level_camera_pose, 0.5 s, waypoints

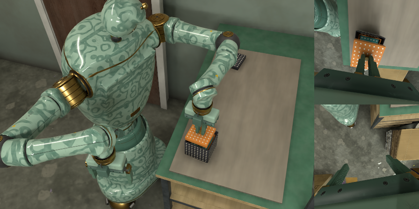R -207 931 531, 1 100 0, 98 -1 -21, 110. L 95 973 735, -1 100 -1, 88 0 -47, 11. Camera 1121, -5 74 67, 100 7 0
R448733383501600500598499479110 L524743434499600499588500453011

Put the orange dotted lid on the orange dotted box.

R448733383500600500598500480110 L525752436499600499588500452007
